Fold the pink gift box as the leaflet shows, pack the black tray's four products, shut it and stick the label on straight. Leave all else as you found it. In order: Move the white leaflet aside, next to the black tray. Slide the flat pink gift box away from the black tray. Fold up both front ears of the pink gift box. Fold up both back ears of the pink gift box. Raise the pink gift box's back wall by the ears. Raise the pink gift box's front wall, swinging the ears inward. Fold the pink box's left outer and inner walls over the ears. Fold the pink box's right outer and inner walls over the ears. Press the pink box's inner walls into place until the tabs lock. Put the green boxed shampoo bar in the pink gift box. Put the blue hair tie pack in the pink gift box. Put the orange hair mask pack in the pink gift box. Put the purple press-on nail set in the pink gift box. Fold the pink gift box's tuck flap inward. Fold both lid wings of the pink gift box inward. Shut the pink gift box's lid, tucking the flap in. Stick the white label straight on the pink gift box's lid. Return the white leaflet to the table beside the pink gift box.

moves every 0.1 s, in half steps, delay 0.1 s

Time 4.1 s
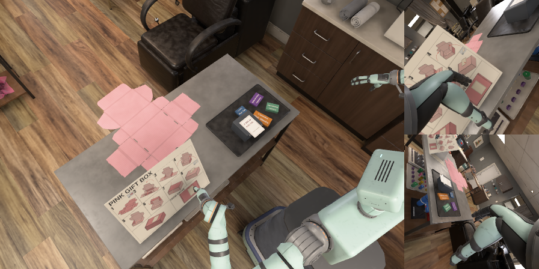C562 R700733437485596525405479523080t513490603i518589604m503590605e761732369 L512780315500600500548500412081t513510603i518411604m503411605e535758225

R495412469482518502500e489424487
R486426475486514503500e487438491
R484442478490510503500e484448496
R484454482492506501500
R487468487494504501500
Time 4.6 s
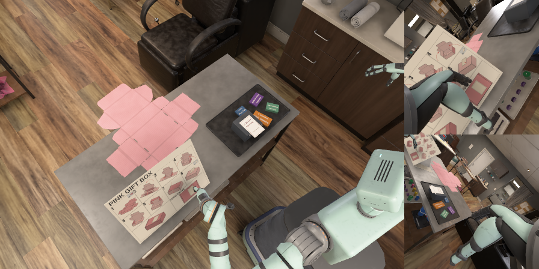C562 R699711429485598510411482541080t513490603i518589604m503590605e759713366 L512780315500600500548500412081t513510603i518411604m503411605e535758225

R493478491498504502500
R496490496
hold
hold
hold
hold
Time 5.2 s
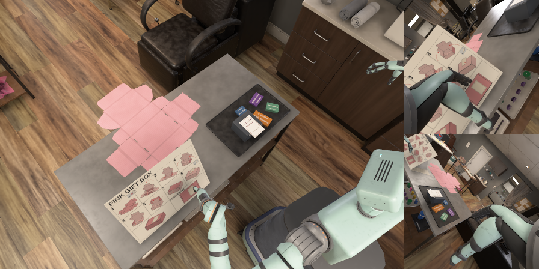C562 R696707427485598508412483544080t513490603i518589604m503590605e757709366 L512780315500600500548500412081t513510603i518411604m503411605e535758225

R502496496
R502494496
hold
hold
R500528496t500501500i500499500m500499500 L499460506504512500500t500499500i500501500m500501500
R500560496t500506501i500494501m500493500 L499424512508524503500t500494501i500506501m500507500
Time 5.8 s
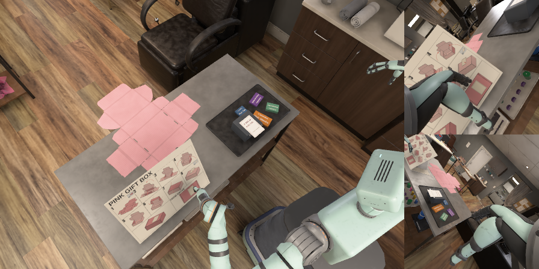C562 R696708427485598508412483544080t513490603i518589604m503590605e757709366 L512779315500600500547500412081t513510603i518411604m503411605e535758225

R504572498t500511501i500488501m500488500 L502410516508530503500t500489501i500512501m500512500
R504568498t500515501i500486501m500488500 L504408517508530501500t500485501i500514501m500512500e478468524
R502554498t500513500i500488500m500488500 L502408516510528501500t500487500i500512500m500512500
R500536496t500512500i500489500m500488500 L500410516510528501500t500489500i500511500m500512500
R500516496t500512500i500489500m500488500 L500412516508530501500t500488500i500511500m500512500
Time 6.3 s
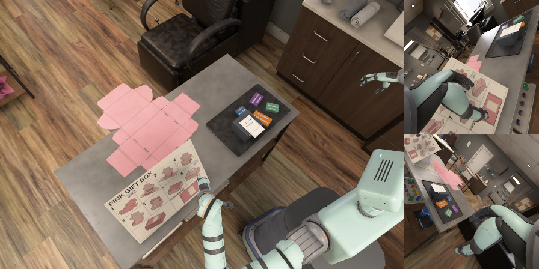C562 R696724427484598508412482544059t513504605i518574606m503577605e762722365 L512757320499600508524508403059t513496605i518426606m503424605e530749230

Rt500514500i500488500m500488500 L500410516508530503500t500487500i500511500m500512500
Rt500505500i500495500m500494500 L500410516510528503500t500495500i500505500m500506500
Rt500509499i500495499m500497499 L503414514510528501500t500491499i500506499m500503499
Rt500499500i500497500m500498500 L501432510506522501500t500500499i500503500m500502500
Rt500503500i500496500m500495500 L501452508504514500500t500497500i500504500m500505500
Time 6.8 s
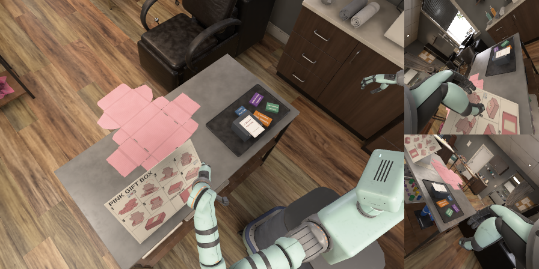C562 R696727427485598508412483544032t513517604i518562605m504563605e763724365 L512733325501599515495515401033t513483605i518438605m504437605e525733238

Rt500507499i500495499m500497500 L502474502504506500500t500494499i500504499m500502500
Rt502522494i500486496m500493498 L500492498502502500500t502480495i500513496m500507498
Rt500501500i500498500m500499500 Lt500499500i500501500m500501500
Rt501508498i500494499m500495499 Lt500494498i500505499m500504499
Rt499489503i500507502m500501501 L502498498t499509502i500494502m500499501
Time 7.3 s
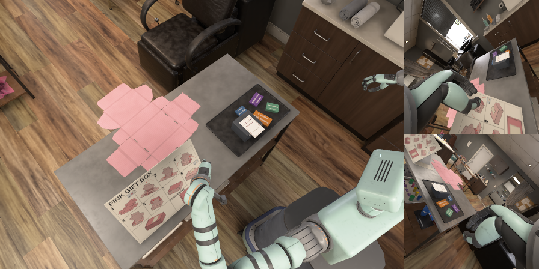C562 R696727427485598508412483544009t514532602i518551603m504557604e763724365 L512727326502598517489517402011t514470602i518449603m504443604e525728239

Lt499506502i500496501
hold
L504496496
hold
hold
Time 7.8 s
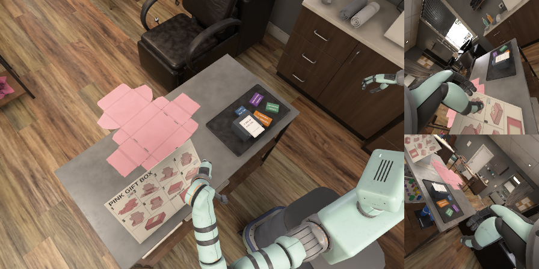C562 R696727427485598508412483544023t513521605i518557605m504557605e763724365 L512726326502598517489517402024t512479605i518443605m504443605e525728239

hold
B501502501
B504507503
B508515505
R492496497 B512524508
B516532511
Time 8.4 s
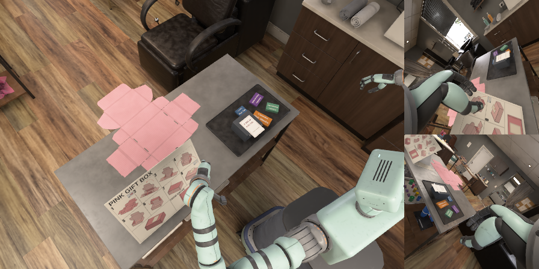C562 R693727427484598508412482543024t513521605i518557605m504557605e758724366 L510726325501599517490517402024t512479605i518443605m504443605e522728238

B520539514
B523545516
B525550518
B527554519
B529557520
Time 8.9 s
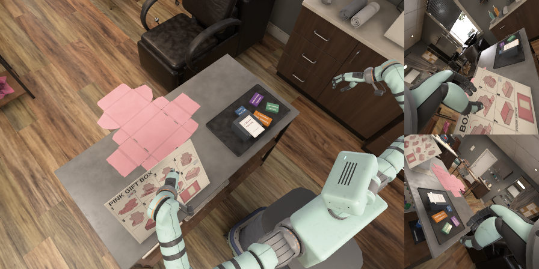C562 R663727428484598507410483539024t513521605i518557605m504557605e729724370 L485727317501598517494517402024t512479605i518443605m504443605e500728230

B530560521
B530561522
B530561521
B530559521
B529556520
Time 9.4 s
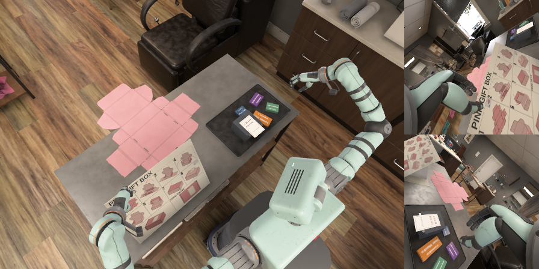C562 R610727425484598506406483531024t513521605i518557605m504557605e685724374 L442727300500598517503517402024t512479605i518443605m504443605e468728215

B527553519
B524548517
B521542515
B518536513
B515529510
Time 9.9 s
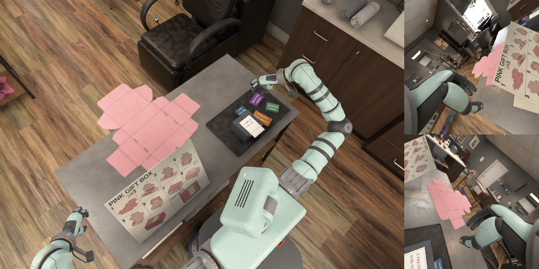C562 R568727420484599505404483524024t513521605i518557605m504557605e647724374 L409727283499598517510517402024t512479605i518443605m504443605e441728201

B511521507
B507513505
B503506502
hold
hold
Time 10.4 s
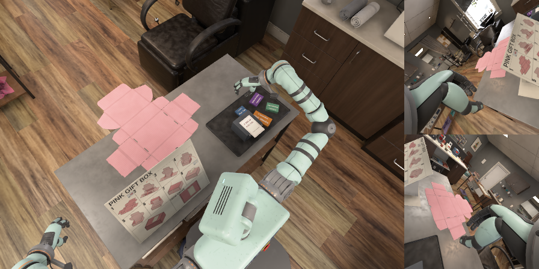C562 R553727417483599504404483522024t513521605i518557605m504557605e633724374 L398727276498598517512517402024t512479605i518443605m504443605e432728195

hold
hold
hold
hold
hold
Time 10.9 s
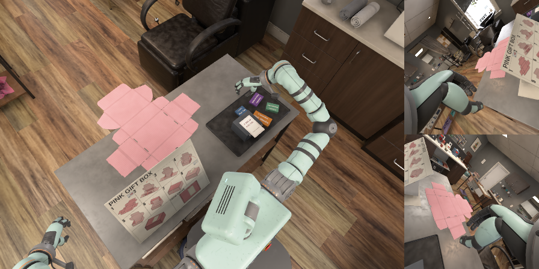C562 R554727418483598504404483522024t513521605i518557605m504557605e633724373 L399727277498598517512517402024t512479605i518443605m504443605e432728195

hold
R486530477513498509500t500498500i500502500m500502500
R464560454524498518500t500492500i500508500m500508500
R449562449528498525500t500487500i500513500m500513500
R436552454525500529500t500488500i500512500m500512500
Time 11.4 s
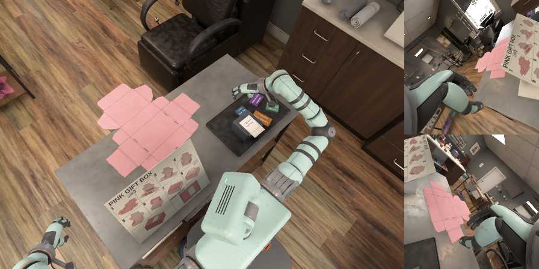C562 R551732414479597511405477520025t513520605i518558605m504558605e636734372 L399727276498598517512517402024t512479605i518443605m504443605e432728195

R420538460519502530500i500508500m500508500
R409526463513502531500
R403512466507504529500e465514531
R401502468503504526500e451504543
R401492466498506522500e434504554
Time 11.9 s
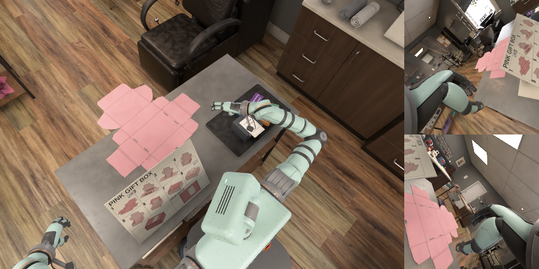C562 R529743404455585529415450515051t512507605i518571605m503572605e632747375 L399727276498598517512517402024t512479605i518443605m504443605e432728195

R403486464494510520500e412518560
R405480460492512515500e389528561
R406476455489512511500e370528559
R409472449485514507500e356514550
R413472443486516503500e348498537
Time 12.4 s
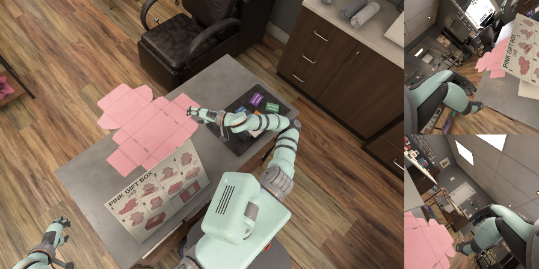C562 R499740393443577530427437526052t513507605i518572605m503572605e606752391 L399727276498598517512517402024t512479605i518443605m504443605e432728195

R418472434484516496500
R425474428483518492500
R431474421483518490500
R438476417485518486500
R442476414486520483500
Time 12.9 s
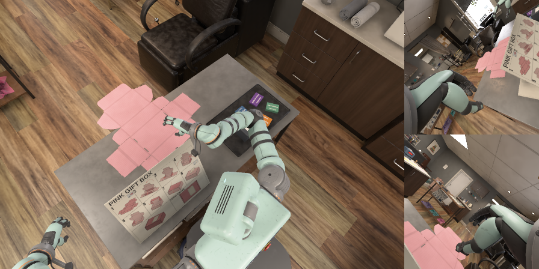C562 R476734374451584526431445547052t513507605i518572605m503572605e564744396 L398727276498598517512517402024t512479605i518443605m504443605e432728195

R449478409484522480500
R455482405484522478500
R461486404484520476500
R467494406484518476500e435388421
R472506415486516479500
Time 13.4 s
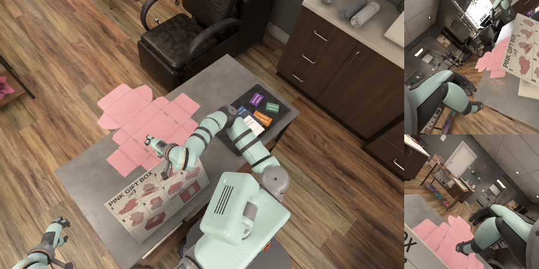C562 R462730349475595521433468567052t513507605i518572605m503572605e533716381 L398727276498598517512517402024t512479605i518443605m504443605e432728195

R485522448491510487500
R498534482
R504524500
hold
hold
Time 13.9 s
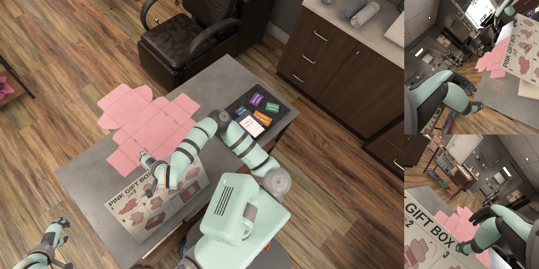C562 R457736336487598516436479574052t513507605i518572605m503572605e525707371 L398727276498598517512517402024t512479605i518443605m504443605e432728195

hold
hold
hold
hold
R506496503
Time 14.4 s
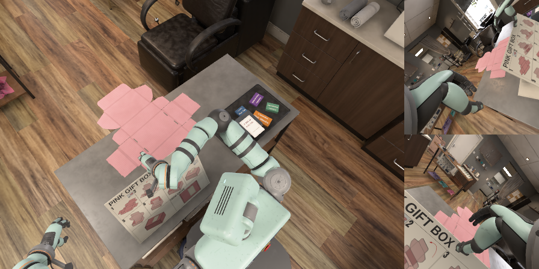C562 R458737337486598516436479574052t513507605i518572605m503572605e525707371 L398727276498598517512517402024t512479605i518443605m504443605e432728195

R506496503
hold
hold
R506530501t500502500i500497500m500497500
R508558503t500504500i500495500m500495500e493544511
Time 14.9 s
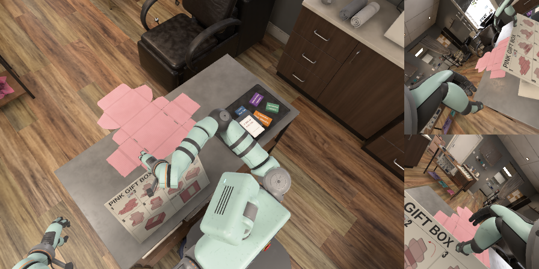C562 R458737337486598516436479574052t513507605i518572605m503572605e525707371 L398727276498598517512517402024t512479605i518443605m504443605e432728195

R510554499t500504500i500495500
R513536491t500504500i500496500m500496500
R513522489m500499500
R511512491t501514498i500491499m500495499
Rt500501500i500499500m500499500
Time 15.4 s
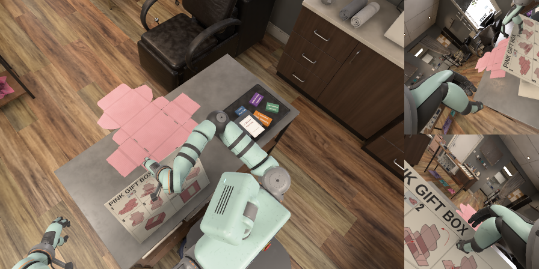C562 R460748336486598516436479574043t513511605i518566605m504567605e524713373 L398727277498598517512517402024t512479605i518443605m504443605e432728195

Rt501511498i500493499m500495499
R502498500t499500500i500499500m500499500
Rt500503500i500496500m500496500
Rt499502501i500497501m500496501
hold
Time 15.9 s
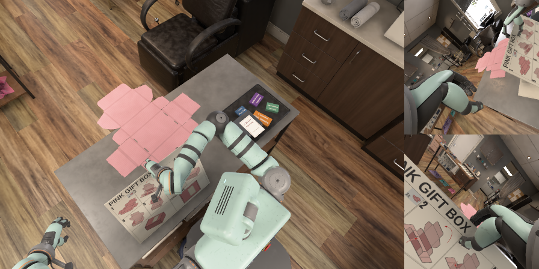C562 R460750336486598516436479574029t513520604i518560605m504563605e524713373 L398727276498598517512517402024t512479605i518443605m504443605e432728195

Rt500503500i500496500m500496500
Rt500504500i500494500m500495500
Rt500504500i500494500m500495500
Rt500504500i500495500m500495500
Rt500504500i500494500m500495500
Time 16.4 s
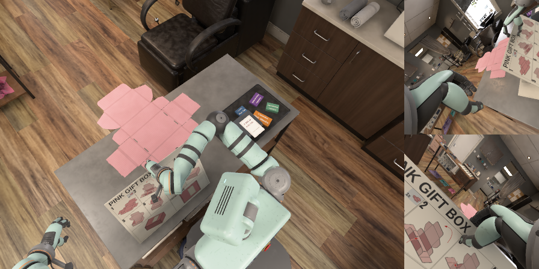C562 R460750336486598516436479574018t513524604i518553606m504556605e524713373 L398727276498598517512517402024t512479605i518443605m504443605e432728195

Rt500504500i500494500m500495500
Rt500503500i500494500m500495500
Rt500499500i500499500m500495500
Ri500499499m500495500
Rm500495500
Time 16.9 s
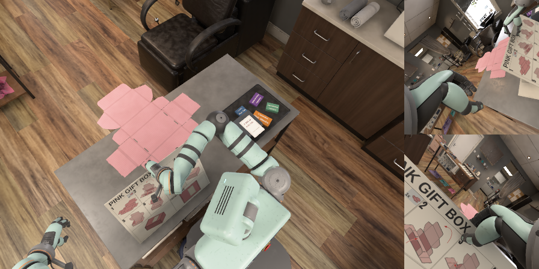C562 R460750336486598516436479574010t513526605i518549607m504549605e524713373 L398727276498598517512517402024t512479605i518443605m504443605e432728195

Rm500495500
Rt501514496i499490497m500497498
Rt503527489i498481492m500494495
Rt505535482i498476488m501491493
hold
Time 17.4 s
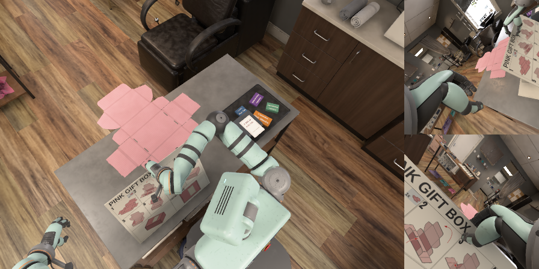C562 R460750336487598516436479574004t513528604i519546605m503543604e524713373 L398727276498598517512517402024t512479605i518443605m504443605e432728195

Rm500491495
Rt504532483
Rt504531483
hold
R506498501
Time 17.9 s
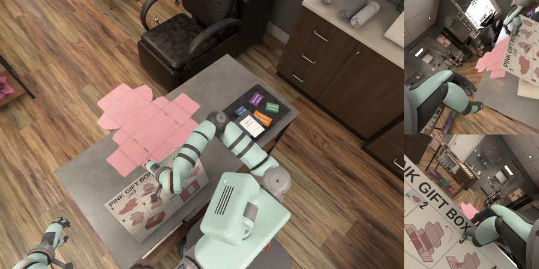C562 R460749336487598515436480574001t512530603i518545604m501543604e524713373 L398727276498598517512517402024t512479605i518443605m504443605e432728195

R506488499
R504478498
R502472500
R502470500
R504470500i499483491m503490494e506474499
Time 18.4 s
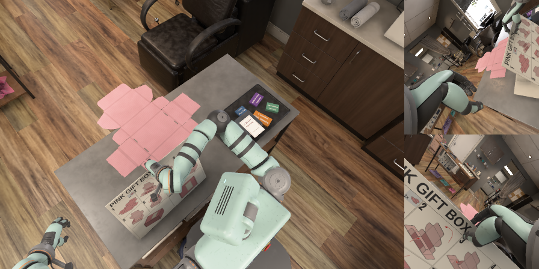C562 R460746335487598515436480574000t511530603i517542603m501543604e525710372 L398727276498598517512517402024t512479605i518443605m504443605e432728195

R504470500e508474497
R504474500t506532483i498482491m503488494e505480494
R504480500
R504488500
hold
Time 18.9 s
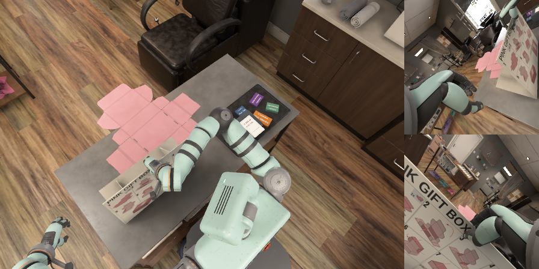C562 R460740336487598516436479574000t512532603i518541604m503542604e527705371 L398727276498598517512517402024t512479605i518443605m504443605e432728195

hold
hold
R504452498
R504412498
R504414498e509464487
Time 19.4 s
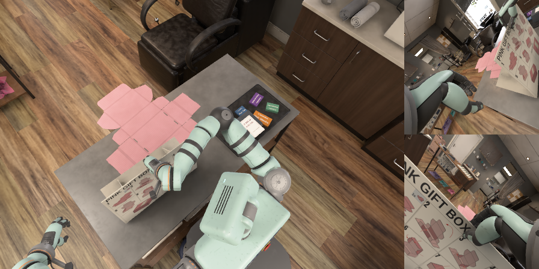C562 R460736336486598516436479574000t513532604i518541604m503542604e527702370 L398727276498598517512517402024t512479605i518443605m504443605e432728195

R504430498
R504438500i498481489m502490494
R504442500
R504452500
R504466500
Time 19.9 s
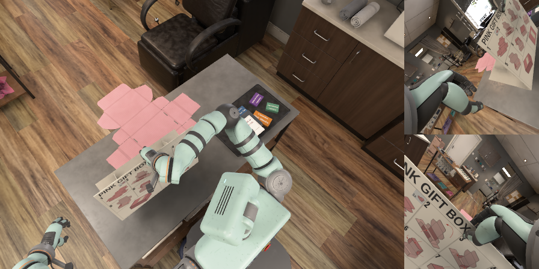C562 R460718336487598516436479574000t512532604i518541604m502542604e531692367 L398727276498598517512517402024t512479605i518443605m504443605e432728195

R504482498
R504492498
hold
hold
B500497500
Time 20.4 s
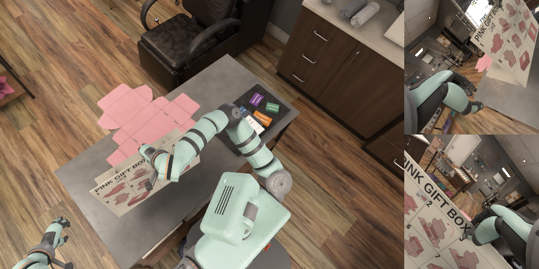C562 R460713336487598516436479574000t513532604i517542604m502541604e531690365 L398727276498598517512517402024t512479605i518443605m504443605e432728195

B500487500
B500473500
B500459500
B500450500
B500444499
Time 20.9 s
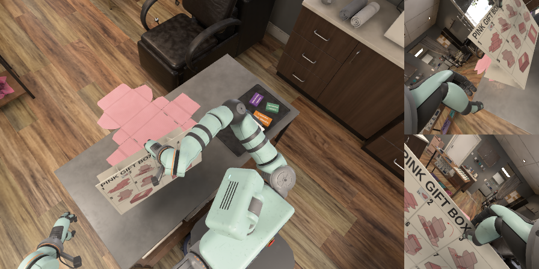C562 R467713342487598516436479574000t513532604i517541604m502541604e540690374 L405727283498598518512518402024t512479605i518443605m504443605e440727202

B500441499
Rt503532482 B500443500
B500449500
B500458500
B500470500
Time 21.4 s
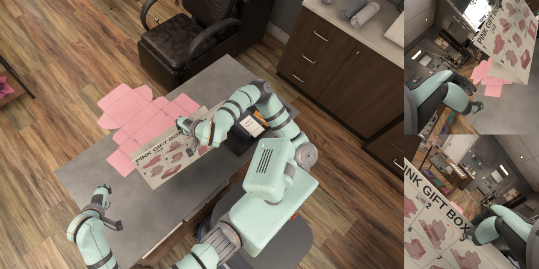C562 R490713363486598516436479574000t512532604i517542604m502541604e562690393 L428726304498599517512517402024t512479605i518443605m504443605e463728223

B500484500
hold
hold
hold
hold
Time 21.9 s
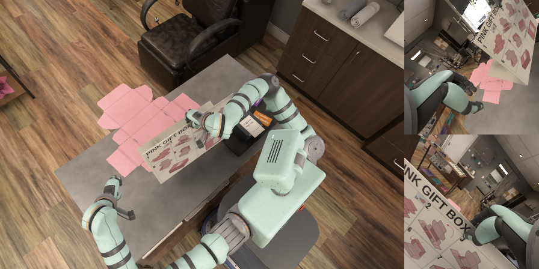C562 R498713370486598516436479574000t512532604i517542604m502541604e568690399 L436726311498599517512517402024t512479605i518443605m504443605e469728229

hold
hold
hold
hold
hold
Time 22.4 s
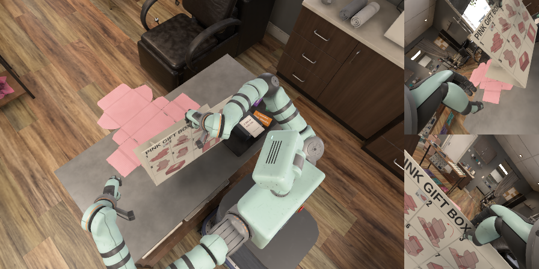C562 R498713370486598516436479574000t512532604i517542604m502541604e568690399 L436726311498598517512517402024t512479605i518443605m504443605e469728229

R516496524
R533496550
R540496560500498500500
R540496560e534524544
R536498558e532528541
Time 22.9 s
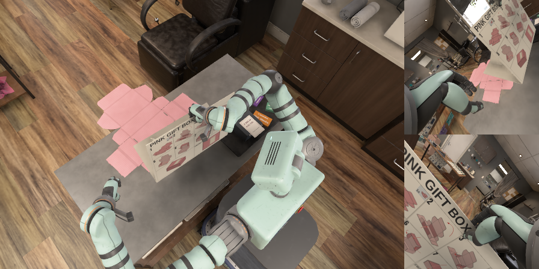C562 R502713378486598516436479574000t512532604i517541604m502541604e575692407 L435727310498598517512517402024t512479605i518443605m504443605e469728229

R533498555
R533496553502498498500
R537496554
R537496556
R536498558e539534532
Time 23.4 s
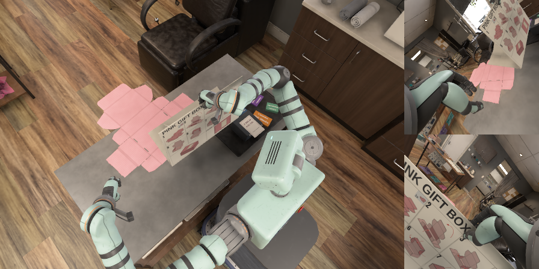C562 R511714394487598516434479573000t512532604i517541604m502541604e586699417 L435727310498598517512518402024t512479605i518443605m504443605e469728229

R536498558500498500500e537538530
R535498556e536536526
R535496556e538530522
R537496556e538530520 L504496498
R537498554502498498500
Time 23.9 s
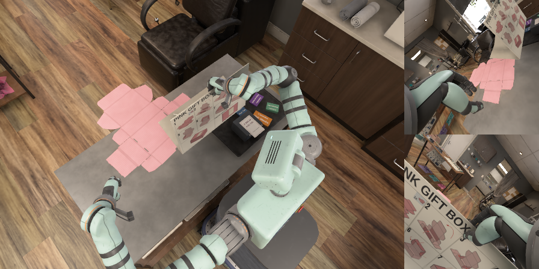C562 R520714410486598516434479572000t512532604i517542604m502541604e597708425 L435727310498598517512517402024t512479605i518443605m504443605e469728229

R535498554
R535498556
R534496558t503531482i499480488m503489493
R537498556500498500500e531532509
R537498556e527536509
